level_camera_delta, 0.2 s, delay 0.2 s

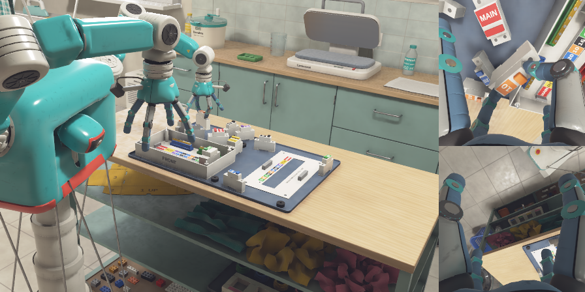R -115 389 936, 0 100 0, 25 0 97, 126, tips 0 -73 123, 72 0 123, 0 72 123, -72 0 123. L -41 614 1692, 1 100 0, 53 0 -85, 38, tips 0 26 121, 85 0 118, 0 -25 121, -77 0 121. Base. Camera 756, 1 40 91, 100 -4 0

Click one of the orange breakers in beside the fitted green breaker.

R500500500 L503500388499589500485t500465476i499500500m500546459r501500501 B500500500
